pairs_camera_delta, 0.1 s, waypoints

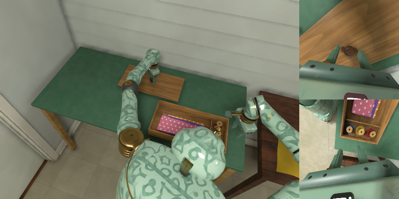R 413 151 924, -3 60 80, -11 -80 59, 41. L 16 -143 1341, -2 60 80, -46 -72 52, 56. Base. Camera 1035, 3 -60 -80

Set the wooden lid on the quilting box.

R: position x=+0 y=+0 z=+1 rotation rx=+0.0 ry=+0.4 rz=+0.6 | L: position x=+0 y=+5 z=+6 rotation rx=+0.1 ry=+0.0 rz=+0.0 | base forward=+0 left=+0 turn_left=+0.0
